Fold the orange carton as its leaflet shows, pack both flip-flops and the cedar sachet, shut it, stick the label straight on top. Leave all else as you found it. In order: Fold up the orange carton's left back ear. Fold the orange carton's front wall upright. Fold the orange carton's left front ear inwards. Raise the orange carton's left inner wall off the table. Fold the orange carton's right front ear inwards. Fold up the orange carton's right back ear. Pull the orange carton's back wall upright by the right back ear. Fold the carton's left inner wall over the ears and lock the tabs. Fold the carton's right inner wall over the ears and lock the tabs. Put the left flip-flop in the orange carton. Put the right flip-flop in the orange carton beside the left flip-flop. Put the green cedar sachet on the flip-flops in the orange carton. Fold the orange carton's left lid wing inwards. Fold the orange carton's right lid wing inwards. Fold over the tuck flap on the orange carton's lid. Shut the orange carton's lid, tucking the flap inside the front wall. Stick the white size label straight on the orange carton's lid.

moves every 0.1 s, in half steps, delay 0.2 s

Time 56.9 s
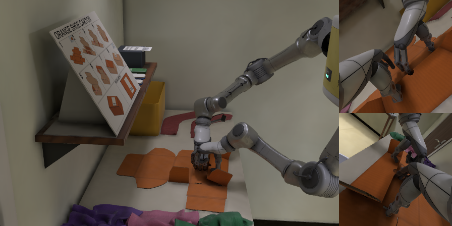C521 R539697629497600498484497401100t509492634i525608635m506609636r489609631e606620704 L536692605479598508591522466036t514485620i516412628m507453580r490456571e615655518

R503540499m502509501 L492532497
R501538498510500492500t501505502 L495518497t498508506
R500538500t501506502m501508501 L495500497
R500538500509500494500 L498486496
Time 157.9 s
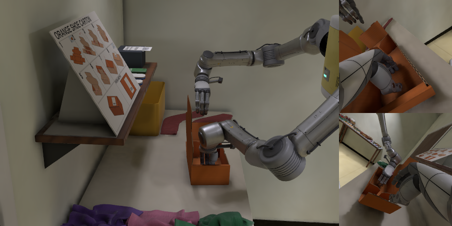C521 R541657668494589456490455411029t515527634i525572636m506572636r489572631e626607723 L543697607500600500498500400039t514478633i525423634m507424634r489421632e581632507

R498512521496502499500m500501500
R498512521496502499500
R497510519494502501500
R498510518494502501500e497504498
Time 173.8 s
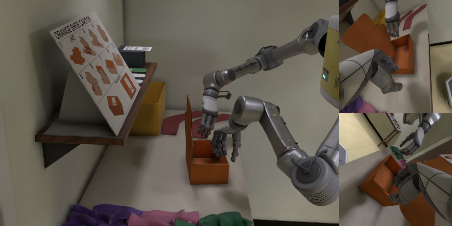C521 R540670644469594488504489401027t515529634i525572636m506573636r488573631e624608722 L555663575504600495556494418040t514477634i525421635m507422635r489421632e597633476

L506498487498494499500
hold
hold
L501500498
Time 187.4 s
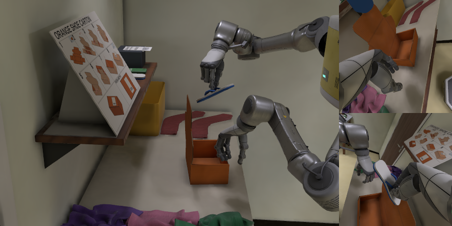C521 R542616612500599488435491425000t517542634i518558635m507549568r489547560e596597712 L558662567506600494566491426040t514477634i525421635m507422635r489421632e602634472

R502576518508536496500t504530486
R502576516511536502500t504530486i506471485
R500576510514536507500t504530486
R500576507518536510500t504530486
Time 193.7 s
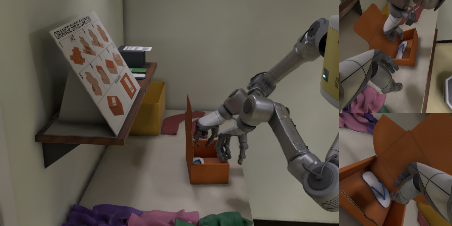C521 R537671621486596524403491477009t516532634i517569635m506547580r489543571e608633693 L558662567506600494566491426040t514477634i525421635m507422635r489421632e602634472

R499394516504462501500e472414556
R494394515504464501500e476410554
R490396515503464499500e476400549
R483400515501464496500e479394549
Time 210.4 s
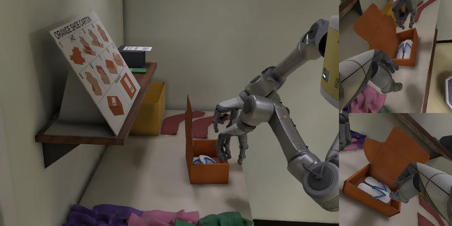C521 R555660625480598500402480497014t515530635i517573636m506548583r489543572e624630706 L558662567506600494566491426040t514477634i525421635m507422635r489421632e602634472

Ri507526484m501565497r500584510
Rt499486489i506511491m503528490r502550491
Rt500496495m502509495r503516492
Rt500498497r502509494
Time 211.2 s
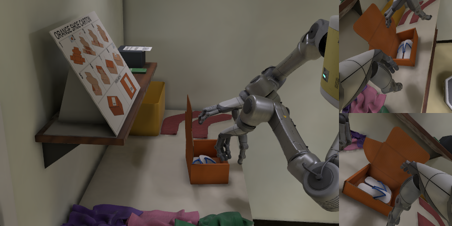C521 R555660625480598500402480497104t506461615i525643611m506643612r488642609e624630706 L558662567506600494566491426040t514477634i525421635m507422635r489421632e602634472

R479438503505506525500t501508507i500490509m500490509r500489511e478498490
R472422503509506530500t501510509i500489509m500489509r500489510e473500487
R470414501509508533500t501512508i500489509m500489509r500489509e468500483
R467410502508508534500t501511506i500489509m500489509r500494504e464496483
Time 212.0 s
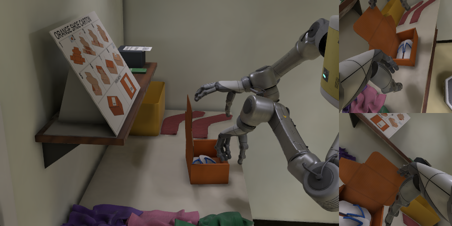C521 R544635627449585510414449501104t507479628i525623628m506624630r489625624e614628703 L558662567506600494566491426040t514477634i525421635m507422635r489421632e602634473

R433420520487500501500t500497498i500499501m500499501e460450516
R424424526481498492500t500500499e461440522
R420428528478494485500e466434525
R417428531477492484500t500502500i500499500m500499500e469432525
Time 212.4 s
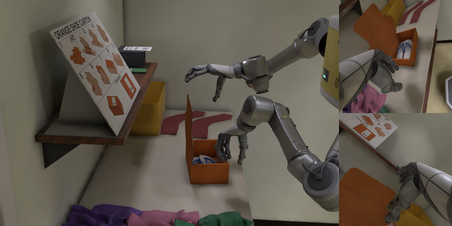C521 R531618630441580508420441506104t508481629i525617631m506619631r489621627e606621704 L558662567506600494566491426040t514477634i525421635m507422635r489421632e602634473

R415430529478494483500t500501501i501500500m500500499e466434518
R413432528479494481500i500501500e462434510
R410438526485494480500i500501500m500501500e455434499
R405448523491496477500e446432487
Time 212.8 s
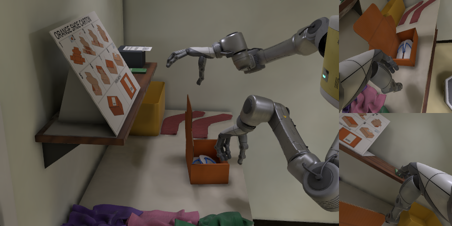C521 R514604636451587493413452511104t508482628i525619631m506620631r489621627e599607709 L558662567506600493566491426040t514477634i525421635m507422635r489421632e602634472

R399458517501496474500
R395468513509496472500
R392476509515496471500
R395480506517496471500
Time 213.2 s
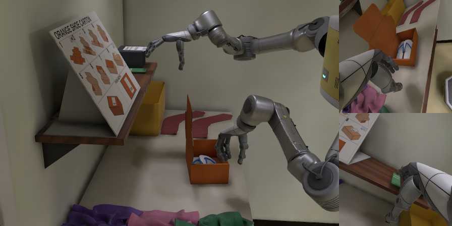C521 R494593640468593485406469510104t508482629i525620630m506621631r489621627e587592707 L558662567506600493566491426040t514477634i525421635m507422635r489421632e602634472

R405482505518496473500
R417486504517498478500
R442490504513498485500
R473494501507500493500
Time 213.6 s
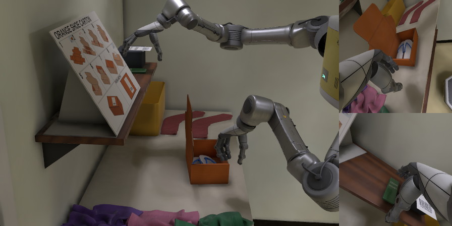C521 R471589643491600496400492504104t508482629i525620630m506621631r489621627e568574688 L558662567506600493566491426040t514477634i525421635m507422635r489421632e602634473

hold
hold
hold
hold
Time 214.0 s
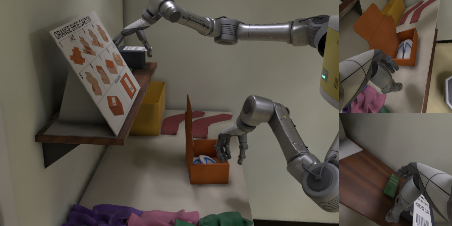C521 R465588643497600500400497504104t508482629i525620630m506621631r489621627e565571683 L558662567506600494566491426040t514477634i525421635m507422635r489421632e602634472

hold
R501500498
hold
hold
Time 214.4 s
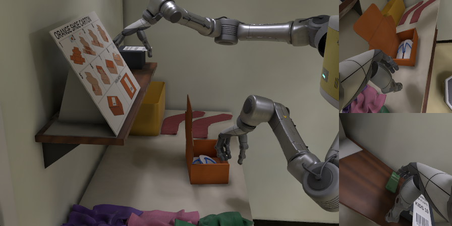C521 R465588644497600501400497504104t508482629i525620630m506621631r489621627e565571684 L558662567506600494566491426040t514477634i525421635m507422635r489421632e602634472

hold
R470502501
R435510504
R414516502
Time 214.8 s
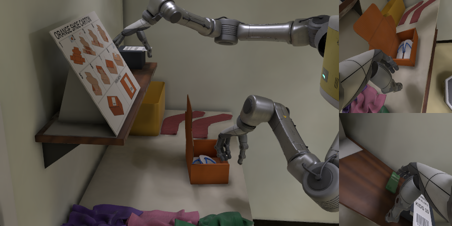C521 R464589644497600501400497504104t508482629i525620631m506621631r489621627e565571684 L558662567506600494566491426040t514477634i525421635m507422635r489421632e602634472

R417522502
R444534501
R474546502
R492550504m500508498
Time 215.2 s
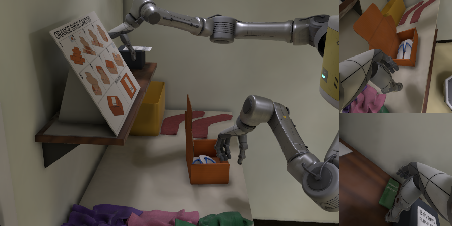C521 R447594644498600500400498504104t508482629i525620631m506613633r489619627e557566666 L558662567506600494566491426040t514477634i525421635m507422635r489421632e602634473

R492550504m500510498r500503499
R493538503m500511497
R494530501m500514496
Rm500516496r500505498
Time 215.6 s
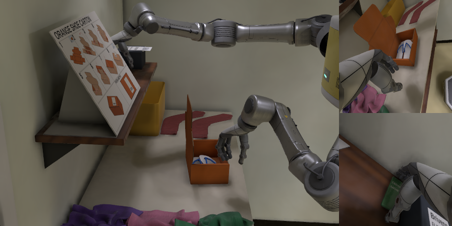C521 R446600645495600501400495504104t508482629i525620631m507612633r489618628e557571665 L559662567506600493566491426040t514477634i525421635m507422635r489421632e602634473

R494514501m500518495r500506498
R493512503m500519495
Rm500520494r500506498
Rt500503501i500497501m500513497r500501500
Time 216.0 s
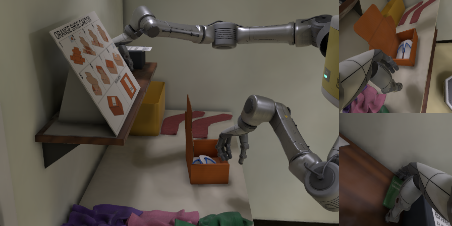C521 R447602645494600501400494505104t508482629i525620631m507613633r489619628e558573666 L559662567506600494566491426040t514477634i525421635m507422635r489421632e602634473

Rt501506504i500494504m500507499r500496503
Rt501509505i500491505m500506499r500492503
Rt501510504i500489504r500489503
Rt501507502i500493502m500509498r500494501
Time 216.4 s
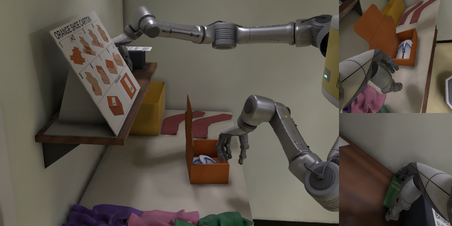C521 R446602645493600501400493505104t508485631i525617633m507611633r489618629e558573666 L558662567506600494566491426040t514477634i525421635m507422635r489421632e602634473

Rt500501500r500497500
Rt500507502i500497501m500495502r500496500
Rt500514503i500493502m500493502r500494500
Rt500520504i499490502m500492501
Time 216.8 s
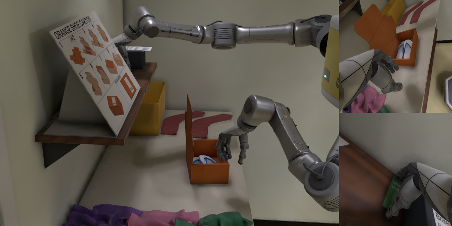C521 R446603645494600501400494504104t509488632i525610635m507610634r489609631e558573666 L558662567506600494566491426040t514477634i525421635m507422635r489421632e602634473

Rt500521504i499492502m499495500
Rt500522504i500492501m499494499r500497501
Rt500520504r500496501
Rt500519503i500492501m500493499
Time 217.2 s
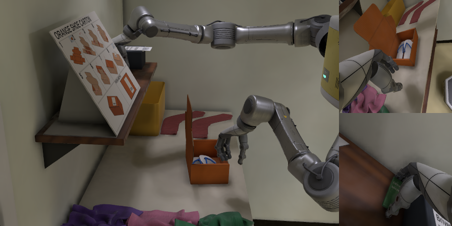C521 R445603645495600501400495504099t509491633i525607636m507606636r489606631e558572665 L558662567506600494566491426040t514477634i525421635m507422635r489421632e602634472

Rt499518503m500494500
R502504501t499517503
R502498501t499517503i499492501m500493500
R504484501t499517503e497482493
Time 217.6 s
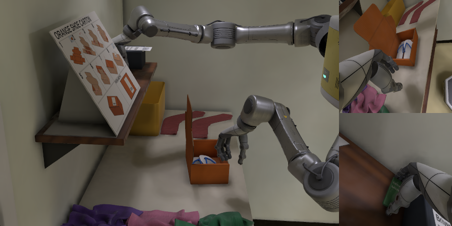C521 R446603645495600501400495504095t509494634i525605636m507605635r489604631e557572665 L558662567506600494566491426040t514477634i525421635m507422635r489421632e602634472

R509468501t499517503e498474499
R513454502t498516503i500494501r500498500
R516454501t498516502
R513468499t498515502i500493501
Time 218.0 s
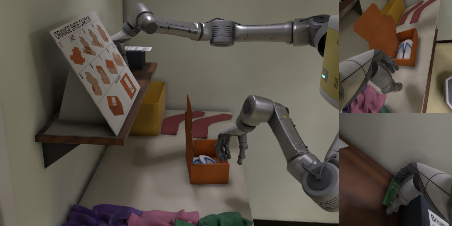C521 R446599645496600501400496504092t509495635i525604636m507604635r489603632e558570666 L558662567506600494566491426040t514477634i525421635m507422635r489421632e602634472

Rt497514502r500497500
Rt497513502
Rt497512502i500494501
R504498501t497512502r500497500
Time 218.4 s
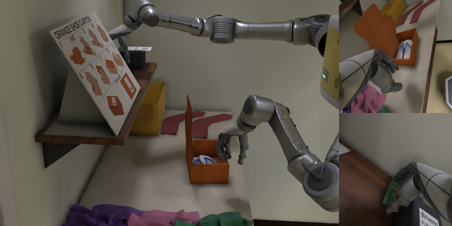C521 R447594645497600501400497504091t510496635i525603636m507604635r489602631e558567667 L558662567506600494566491426040t514477634i525421635m507422635r489421632e602634472

Rt497513502
R521494497502496504500t497514502
R548488489505490513500t496514502r500497500
R578486485507482519500t496514502i500494501
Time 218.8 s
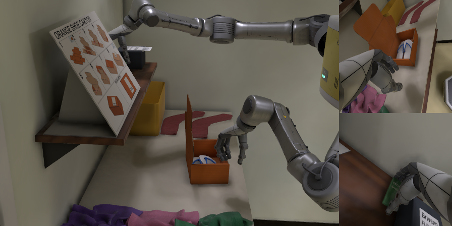C521 R448594645496600501400496503091t510496635i525603636m507603635r489602631e558567669 L558662567506600494566491426040t514477634i525421635m507422635r489421632e602634472

R598486484507476519500t496514502
R604490486503470514500t496513501r500497501
R601498486499466509500t496513501e555524583
R600506488498464503500t495514501
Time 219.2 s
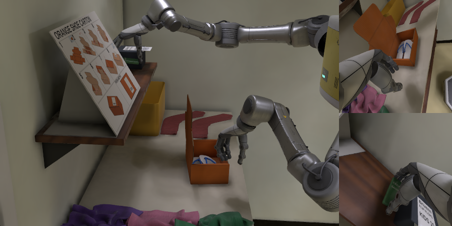C521 R463591642483598505402483490091t510496635i525603637m507603635r489601631e566575685 L558662567506600494566491426040t514477634i525421635m507422635r489421632e602634472

R599510490496462499500t495513501r500498500
R597510493494460498500t495511501r500499500
R597510496494458498500t495509501i500496500
R598510494494458498500t495508501m499496500
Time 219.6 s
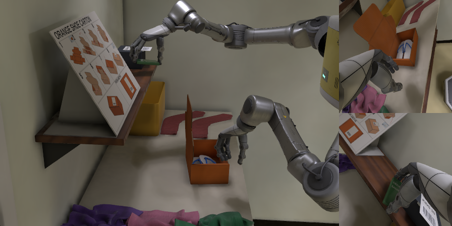C521 R482593639479598498408479465091t510496635i525603637m507603635r489601632e578580701 L558662567506600494566491426040t514477634i525421635m507422635r489421632e602634472

R599510492493460496500t495507501i500497500
R598510491495460497500t495507501i500499501m500497500
R597510493494460498500t496506501
R595510492494460498500t496506501m500498500r500499500
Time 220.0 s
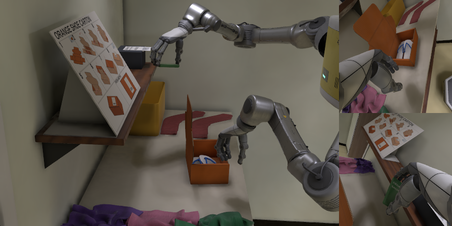C521 R502595638481598489422478441092t509495634i525603636m507603635r489601632e591581714 L558662567506600494566491426040t514477634i525421635m507422635r489421632e602634472

R597510493495460497500t495510501i500496500m500496500
R596512490495460497500t495516502i499494501m500495500
R593516491495460497500t495517502i499493501m500494500
R582526486499460497500t495515502r500498500
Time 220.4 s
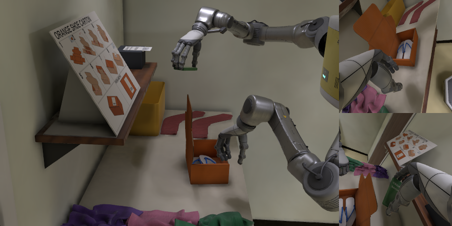C521 R522598636486597481441476423094t509494634i525604636m507604635r489601632e603580722 L558662567506600494566491426040t514477634i525421635m507422635r489421632e602634472

R568540481506462499500t495514502
R550560473514466500500t495513501i500494500
R532580466522470500500t494512501
R521594461525472502500t494512501r500498500
